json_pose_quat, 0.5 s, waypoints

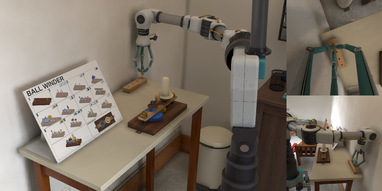R 567 -609 84, 2 -1 -100, -36 93 -1, 11, tips 0 -9 199, 12 7 199, -12 7 199. Base. Camera 63 1324 869, 23 -88 -43, -97 -25 1
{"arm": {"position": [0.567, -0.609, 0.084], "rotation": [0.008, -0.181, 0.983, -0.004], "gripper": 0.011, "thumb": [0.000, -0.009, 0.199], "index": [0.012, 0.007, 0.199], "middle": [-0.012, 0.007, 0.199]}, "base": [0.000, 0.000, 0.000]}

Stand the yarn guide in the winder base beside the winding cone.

{"arm": {"position": [0.445, -0.474, 0.121], "rotation": [0.004, -0.349, 0.937, -0.003], "gripper": 0.000, "thumb": [0.000, -0.004, 0.197], "index": [0.003, 0.002, 0.196], "middle": [-0.004, 0.002, 0.196]}}
